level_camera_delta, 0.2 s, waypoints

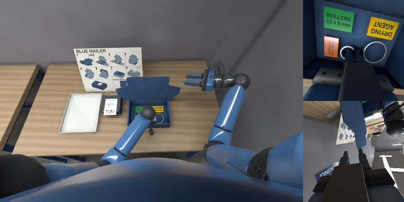R 183 568 435, -88 34 32, -34 0 -94, 32. L -19 853 326, -1 98 21, 100 0 2, 12. Base. Head -2 61. Camera 876, 0 88 48, 100 0 0

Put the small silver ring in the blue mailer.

R500500500 L501504500500500500515 B500500500 E500500
